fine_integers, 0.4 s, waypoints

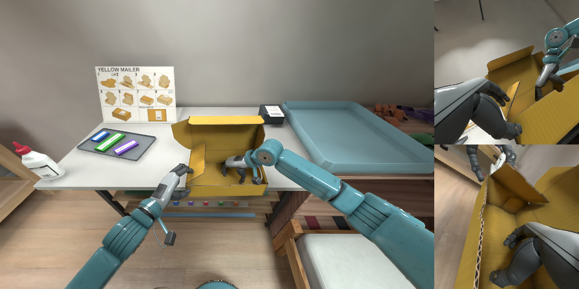R 494 -67 916, 0 0 -100, 55 84 0, 60, tips 15 9 124, 21 82 125, 4 87 125. L 421 99 994, 59 -43 -68, -72 9 -69, 51, tips 15 -14 124, 21 -81 125, 5 -80 125. Base. Head 0 42. Camera 131 0 1429, 74 0 -67, 0 -100 0
49436,-6717,91606,8995,30055,7,6028,1547,930,12424,2146,8246,12515,402,8671,12489,42053,9941,99377,-16286,21369,-11219,5127,1549,-1429,12445,2056,-8140,12530,455,-7972,12530,0,0,0,-12,7338

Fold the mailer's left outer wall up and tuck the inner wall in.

49277,-7004,90621,9003,30134,-116,6350,1533,769,12435,2134,8672,12535,375,8599,12510,42123,9017,98167,-12785,25270,-8626,5006,1562,-1416,12444,2184,-7736,12532,448,-8081,12529,40,0,0,9,7349
